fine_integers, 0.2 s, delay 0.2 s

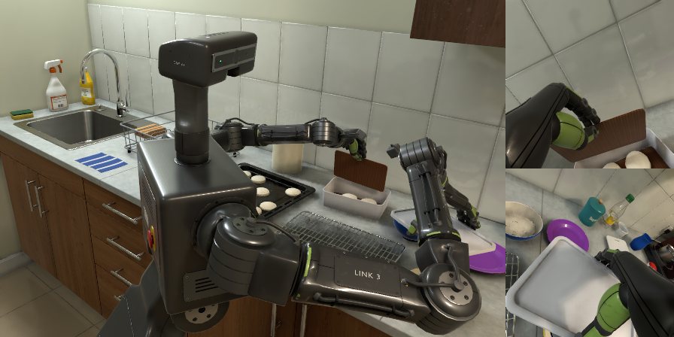R 557 -123 1074, 1 -1 -100, 100 -5 1, 96, tips 16 -26 115, 22 120 115, 4 120 117, -12 120 114, -28 112 97. L 653 313 1074, 52 5 -85, -70 -54 -47, 0, tips 15 -38 124, 23 -51 125, 6 -52 124, -10 -42 56, -22 -41 51. Base. Camera -159 -734 1575, 35 85 -40, 93 -37 3
55700,-12328,107352,22744,21537,-20,9600,1620,-2604,11494,2175,11966,11536,427,11971,11748,-1199,11958,11402,-2782,11202,9676,65345,31347,107372,-24307,13031,-6523,0,1502,-3840,12366,2309,-5105,12500,605,-5247,12448,-1012,-4220,5619,-2181,-4137,5088,0,0,0

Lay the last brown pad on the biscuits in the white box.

55734,-12363,107332,22746,21541,-22,9600,1285,-2309,11595,2214,11068,11932,453,11372,11922,-1180,11426,11622,-2767,11213,9709,65899,30305,106420,-25550,11188,-5450,0,1689,-4856,11956,2203,-4428,12298,573,-4824,12232,-1059,-4170,5682,-2142,-4138,5083,-4,-3,-1
